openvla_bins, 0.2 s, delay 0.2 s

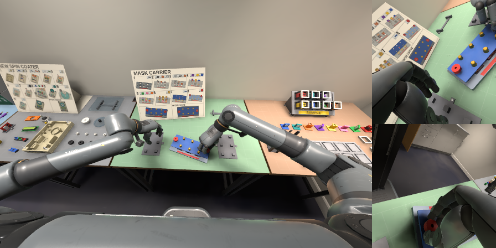R 110 126 629, 0 62 78, -87 39 -31, 18, tips 17 30 123, 25 65 125, 6 63 124, -14 43 56. L -157 67 621, 0 63 78, -58 63 -51, 44, tips 17 -14 124, 26 -74 125, 6 -75 125, -13 -40 66. Base. Camera 619, 0 -62 -78

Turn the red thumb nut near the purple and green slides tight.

128 128 128 128 128 128 7 128 128 128 128 128 128 128 128 128 128 128 128 143 128 132 127 111 107 101 128 128 129 128 126 128 128 126 129 128 128 130 128 128 128
